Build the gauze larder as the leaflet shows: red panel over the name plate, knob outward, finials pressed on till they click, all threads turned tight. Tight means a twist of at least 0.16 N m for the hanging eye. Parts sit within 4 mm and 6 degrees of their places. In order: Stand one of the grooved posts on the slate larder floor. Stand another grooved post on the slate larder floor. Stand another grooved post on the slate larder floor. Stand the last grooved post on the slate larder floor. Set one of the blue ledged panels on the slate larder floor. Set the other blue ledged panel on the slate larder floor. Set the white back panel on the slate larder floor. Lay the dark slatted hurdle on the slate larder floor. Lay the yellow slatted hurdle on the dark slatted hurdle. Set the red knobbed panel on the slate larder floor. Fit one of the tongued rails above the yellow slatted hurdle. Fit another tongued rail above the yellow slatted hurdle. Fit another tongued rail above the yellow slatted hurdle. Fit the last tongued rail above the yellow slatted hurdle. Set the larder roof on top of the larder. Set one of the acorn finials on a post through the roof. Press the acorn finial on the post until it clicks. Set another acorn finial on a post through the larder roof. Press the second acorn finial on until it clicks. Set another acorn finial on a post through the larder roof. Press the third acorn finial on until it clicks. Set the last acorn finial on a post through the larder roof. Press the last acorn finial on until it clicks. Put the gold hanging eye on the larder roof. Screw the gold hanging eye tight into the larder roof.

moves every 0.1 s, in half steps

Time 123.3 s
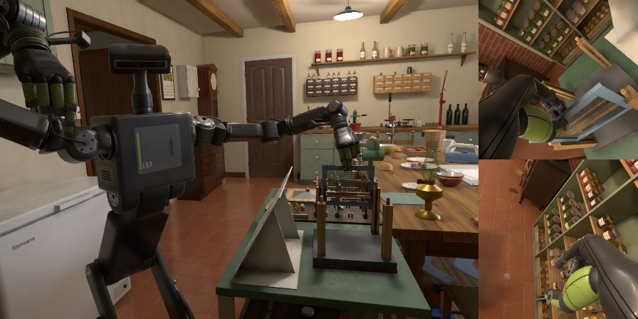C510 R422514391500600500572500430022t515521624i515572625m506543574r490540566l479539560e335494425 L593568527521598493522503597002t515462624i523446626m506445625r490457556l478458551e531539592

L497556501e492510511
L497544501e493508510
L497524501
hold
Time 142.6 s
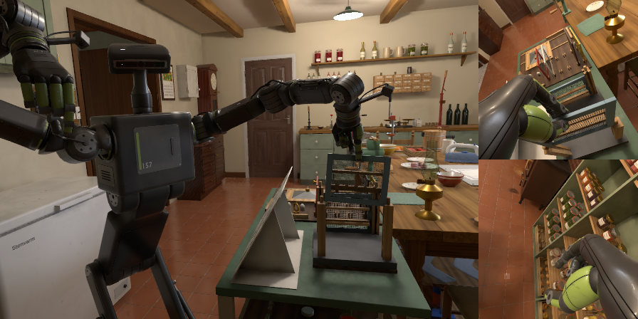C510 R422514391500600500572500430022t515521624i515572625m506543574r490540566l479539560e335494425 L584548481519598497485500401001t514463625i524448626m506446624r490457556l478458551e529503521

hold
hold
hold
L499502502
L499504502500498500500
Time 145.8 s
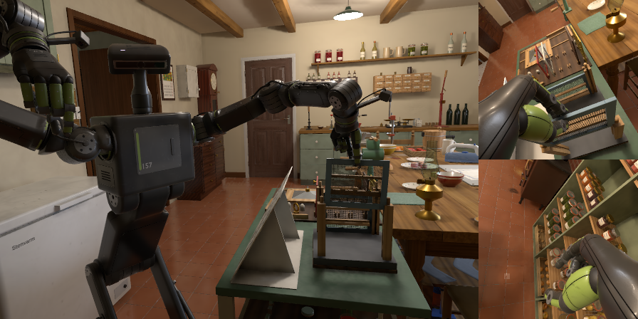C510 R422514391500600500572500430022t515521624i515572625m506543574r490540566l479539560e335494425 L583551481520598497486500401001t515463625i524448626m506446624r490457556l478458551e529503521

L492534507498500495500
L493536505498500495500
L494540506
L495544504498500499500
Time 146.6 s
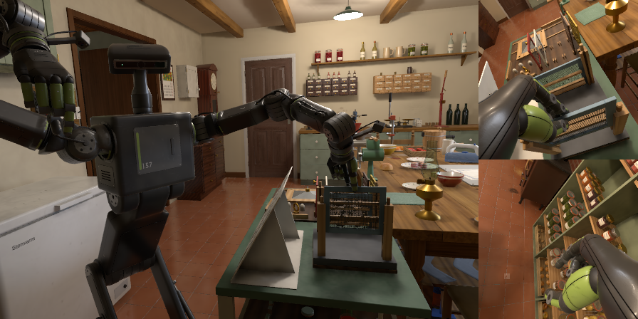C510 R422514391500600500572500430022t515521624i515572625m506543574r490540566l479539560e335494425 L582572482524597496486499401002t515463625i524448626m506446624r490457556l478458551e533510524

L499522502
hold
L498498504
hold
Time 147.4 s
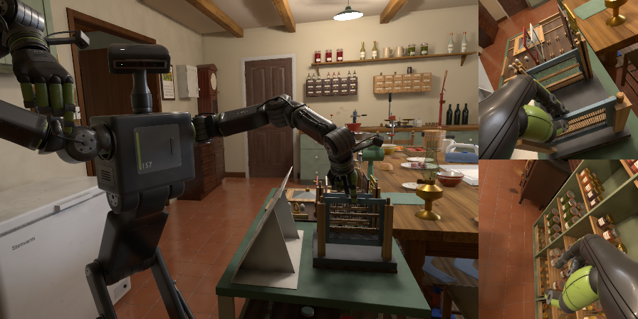C510 R422514391500600500572500430022t515521624i515572625m506543574r490540566l479539560e335494425 L582583482524597496486499401002t515463625i524448626m506446624r490457556l478458551e534515524

L501548503
L498538504
L496528503497500501500
L496514503
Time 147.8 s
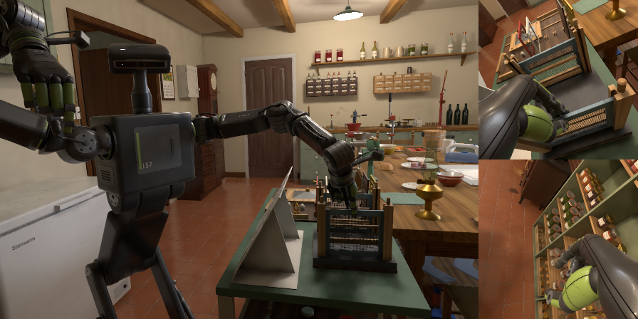C510 R422514391500600500572500430022t515521624i515572625m506543574r490540566l479539560e335494425 L582590482524597496486499401002t515463625i524448626m506446624r490457556l478458551e535520523

hold
hold
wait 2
L500498500
hold
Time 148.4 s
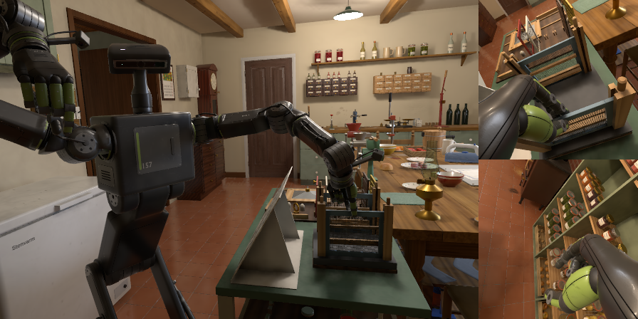C510 R422514391500600500572500430022t515521624i515572625m506543574r490540566l479539560e335494425 L582591481524597496486499401002t515463625i524448626m506446624r490457556l478458551e535520523

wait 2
Lt501492498i500502499m500503499
Lt500501500i500499500m500501500
Lt500502500i500497501m500498500
Lt500503500i500492502m500495500
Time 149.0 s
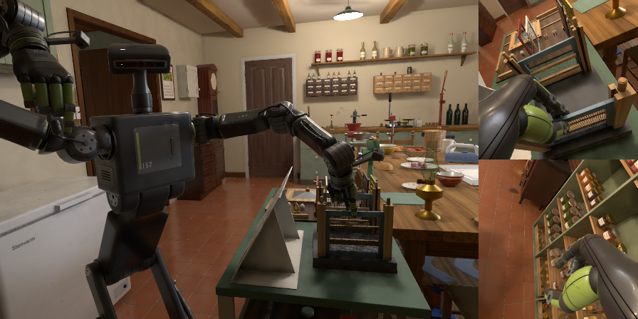C510 R422514391500600500572500430022t515521624i515572625m506543574r490540566l479539560e335494425 L582591481524597496486499401004t514466625i523448626m507446624r490457556l478458551e535520522

Lt501508499i499485500m500488500r500501502l500501501
Li499487499m500489501r500500504l501503503
Lt500504500i500490499m500494501r500501504l500501504
Li501498499r500503504l501501503
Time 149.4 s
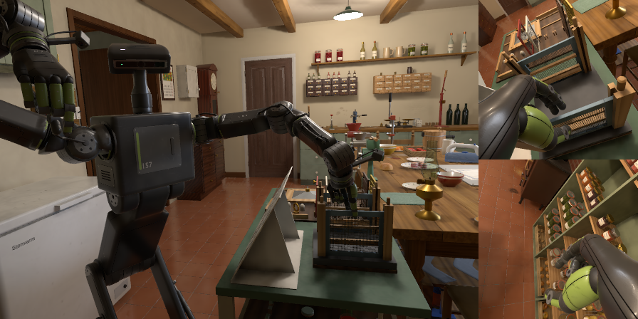C510 R422514391500600500572500430022t515521624i515572625m506543574r490540566l479539560e335494425 L582591481524597495486499401024t515473624i523433626m507434625r490457559l478460553e535520522

Lt500499500r500503504l501501506
Lr500501504
Lr500499503
Lr500500502
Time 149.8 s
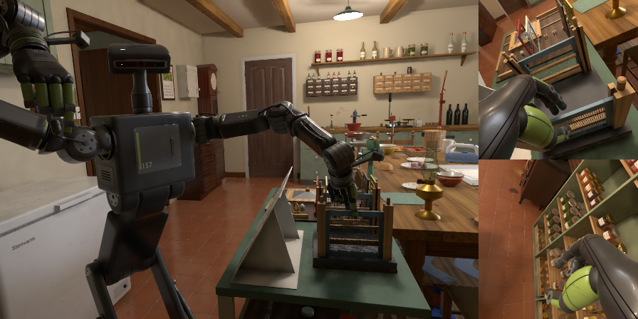C510 R422514391500600500572500430022t515521624i515572625m506543574r490540566l479539560e335494425 L582591481524597495486499401022t515472624i524434626m507435625r490460565l479461559e535520522

Lr500500502
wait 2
L501470503e496482498
L501444507e496466507
L501442528502510501500
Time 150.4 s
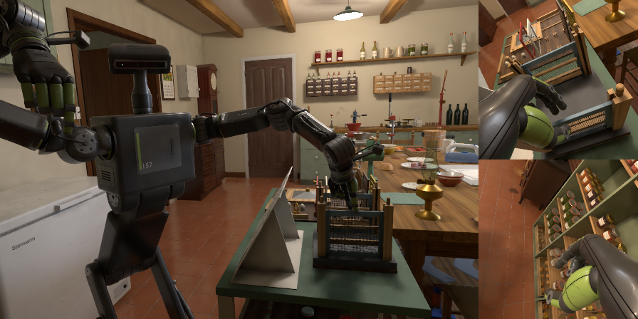C510 R422514391500600500572500430022t515521624i515572625m506543574r490540566l479539560e335494425 L582585481524597495486499401022t515472624i524434626m507435625r490460566l479461559e534516523

L504460556501520503500
L509482593501534507500e525476620
L513500620500546509500e528504657
L516506633501552507500e514518675
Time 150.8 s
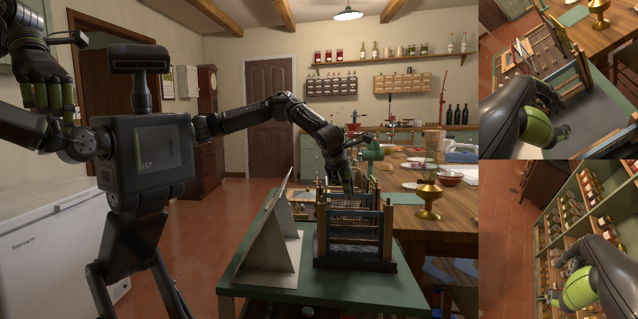C510 R422514391500600500572500431022t515521624i515572625m506543574r490540566l479539560e335494425 L584581499519598491463499407022t515472624i524434626m507435625r490460566l479461559e539512548

L514506632503552506500e494534673
L511508628503552506500e476546664
L513508629503550506500e458556661
L512508631505552507500e441556650
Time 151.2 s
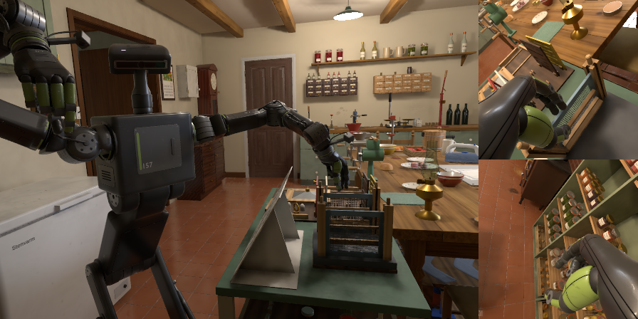C510 R422514391500600500572500430022t515521624i515572625m506543574r490540566l479539560e335494425 L587582527510599487431498428022t515472624i524434626m507435625r490460566l479461559e534521584

L512508631506552506500
L512508631506552506500
L510508630507552504500
L512508631507552504500
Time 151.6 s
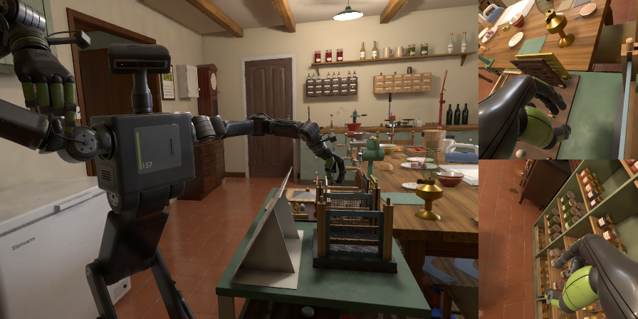C510 R422514391500600500572500430022t515521624i515572625m506543574r490540566l479539560e335494425 L590584554501599490409497459022t515472624i524434626m507435625r490460566l479461559e517534610

L513506629507552504500
L512506626508554502500e426550547
L511506624507552499500e443542531
L510508621507550499500e460526520
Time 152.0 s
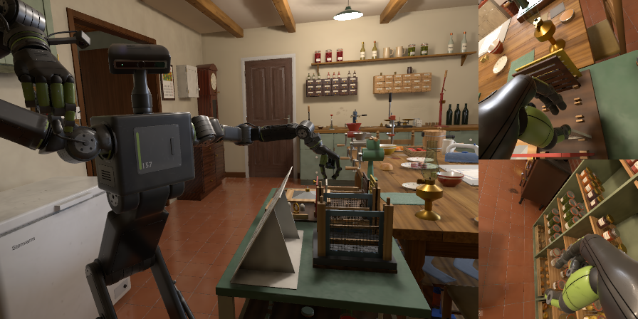C510 R422514392500600500572500430022t515521624i515572625m506543574r490540566l479539560e335494425 L593586582497600495400497496022t515472624i524434626m507435625r490460566l479461559e502544620

L510506609507546499500e476514510
L509504586507538499500e489508503
L506502557505526498500
L502500530503514499500
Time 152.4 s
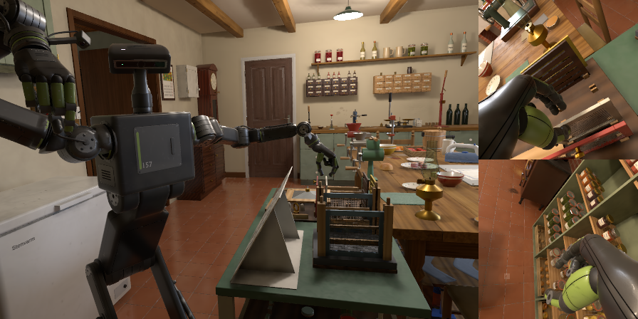C510 R422514392500600500572500430022t515521624i515572625m506543574r490540566l479539560e335494425 L595587602496600500403497523022t515472624i524434626m507435625r490460566l479461559e499546621

hold
hold
hold
hold
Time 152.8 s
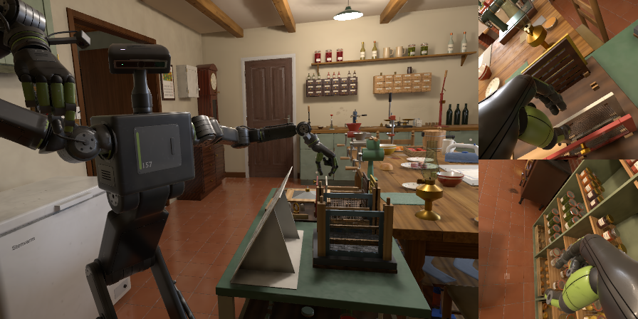C510 R422514392500600500572500430022t515521624i515572625m506543574r490540566l479539560e335494425 L595587603497600500403497525022t515472624i524434626m507435625r490460566l479461559e499546621

hold
L499498497
L498498495
hold
hold
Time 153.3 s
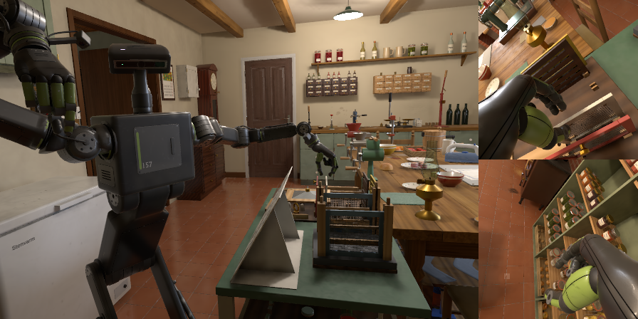C510 R422514392500600500572500430022t515521624i515572625m506543574r490540566l479539560e335494425 L595587602497600501403497525022t515472624i524434626m507435625r490460566l479461559e499546621

hold
L503516499
L504536500
L503542499500502500500
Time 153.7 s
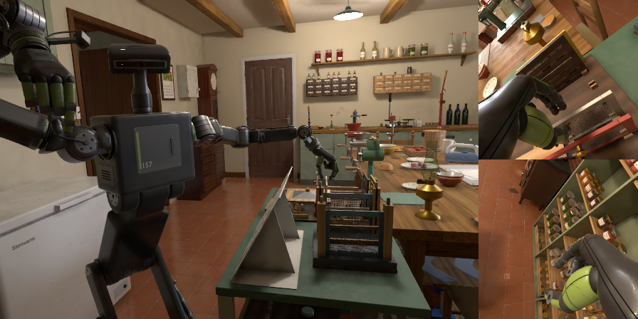C510 R422514392500600500572500430022t515521624i515572625m506543574r490540566l479539560e335494425 L595593603496600501403496525022t515472624i524434626m507435625r490460566l479461559e499546621

L501536498
L498520499
hold
hold
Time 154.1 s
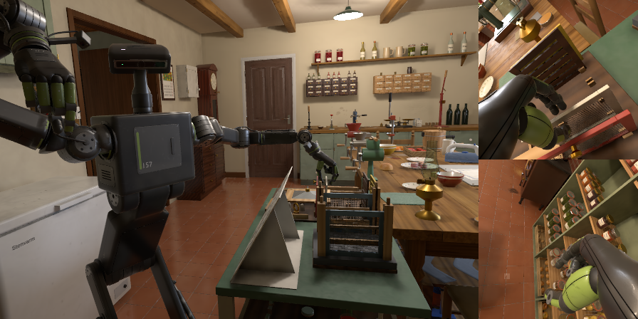C510 R422514392500600500572500430022t515521624i515572625m506543574r490540566l479539560e335494425 L595596603496600501403496526022t515472624i524434626m507435625r490460566l479461559e499547621

L499498497
Lt500495500i500506500m500505500
hold
Lt500495500i500506500m500505500
Lt500495500i500507500m500506500
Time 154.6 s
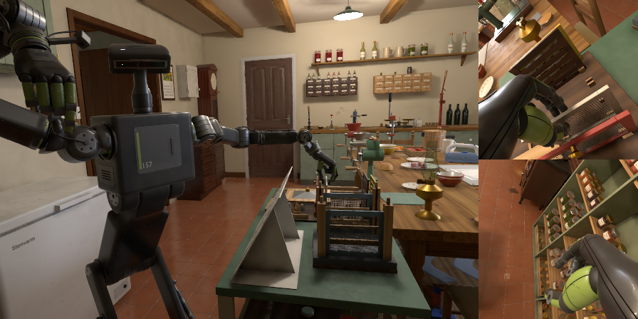C510 R422514392500600500572500430022t515521624i515572625m506543574r490540566l479539560e335494425 L595597603496600501403496526013t515467624i524440626m507439625r490460566l479461559e499547621

Lt500496500i500506500m500505500
Lt500495500i500507500m500506500
Lt500495500i500506500m500506500
Lt500498499i499503498m500501499
